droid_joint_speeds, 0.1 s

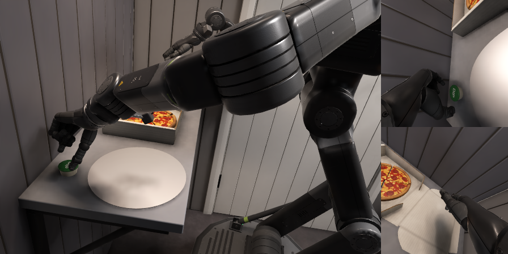R joints 15 22 -12 114 21 -85 11, 456 -211 922, 0 0 -100, 98 18 0, 0, tips 65 96 80, 23 80 105, 5 84 111, -13 78 106, -32 69 91. L joints 58 59 -89 88 27 -29 22, 539 365 850, 29 37 -88, -82 58 -2, 40, tips 15 -9 124, 15 -84 125, 6 -43 75, -10 -40 66, -22 -39 60. Torso joints 384. Base. Camera 161 826 1248, 19 -86 -47, -96 -27 12

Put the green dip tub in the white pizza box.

[0.00, 0.00, 0.00, 0.00, 0.00, 0.00, 0.00, 1.00, 0.000, 0.000, 0.000, 0.000, 0.000, 0.000, 0.000, 0.000, 0.000, 0.000, 0.000, 0.000, 0.000, 0.000, 0.000, -0.13, -0.08, 0.04, -0.13, -0.14, 0.08, 0.09, 0.59, 0.000, 0.000, 0.000, 0.000, 0.000, 0.000, 0.000, 0.000, 0.000, 0.000, 0.000, 0.000, 0.000, 0.000, 0.000, 0.000, 0.000, 0.000, 0.00]
